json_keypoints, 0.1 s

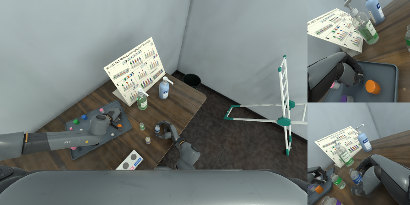R 377 -29 38, 24 88 -40, 97 -26 0, 46, tips 17 16 123, 26 78 124, 6 78 125, -13 40 67. L 452 225 25, 8 6 -99, -98 18 -7, 2, tips 17 -39 124, 24 -57 124, 6 -57 125, -14 -43 56. Base. Head 0 57. Camera 120 0 726, 55 0 -84, 0 -100 0
{"right": {"points": [348.0, -134.9, 86.6, 344.7, -20.3, 38.2, 408.5, -37.4, 38.5], "thumb": [17.0, 15.6, 123.1], "index": [26.4, 78.0, 124.4], "middle": [5.6, 78.3, 124.6], "ring": [-13.1, 40.2, 66.6]}, "left": {"points": [442.1, 217.7, 144.2, 441.2, 227.0, 24.1, 462.7, 223.1, 25.6], "thumb": [16.7, -38.6, 123.5], "index": [24.4, -56.9, 124.1], "middle": [5.6, -57.0, 124.7], "ring": [-13.5, -42.6, 56.4]}, "base": [0.0, 0.0, 0.000], "head": [-0.002, 0.994]}

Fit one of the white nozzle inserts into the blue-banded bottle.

{"right": {"points": [348.2, -134.9, 86.5, 344.8, -20.3, 38.1, 408.7, -37.4, 38.4], "thumb": [17.0, 15.3, 123.1], "index": [26.3, 78.5, 124.5], "middle": [5.6, 78.0, 124.4], "ring": [-13.1, 40.2, 66.0]}, "left": {"points": [442.0, 217.4, 143.2, 441.7, 226.4, 23.1, 461.4, 222.8, 24.5], "thumb": [17.2, -43.1, 122.5], "index": [24.4, -54.4, 123.6], "middle": [5.6, -53.5, 123.2], "ring": [-13.5, -42.7, 56.8]}}
